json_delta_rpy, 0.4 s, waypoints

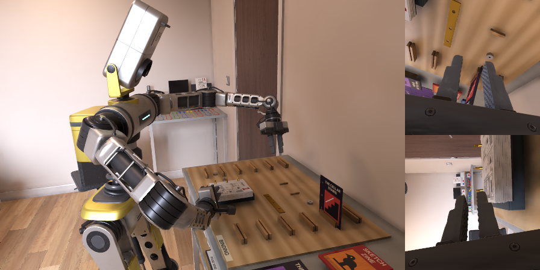R 338 49 97, 16 99 -7, 21 -10 -97, 13. L 574 261 186, 10 -45 -89, 89 43 -12, 26. Base. Camera 458 -946 604, -16 95 -27, 99 15 -5

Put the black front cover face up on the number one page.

{"right": {"position": {"x": -8.8, "y": -15.3, "z": 15.3}, "rotation": {"roll": 6.9, "pitch": -14.9, "yaw": -5.1}, "grip": 0.20}, "left": {"position": {"x": 80.5, "y": 9.7, "z": 0.5}, "rotation": {"roll": -3.9, "pitch": -8.6, "yaw": 10.8}}}
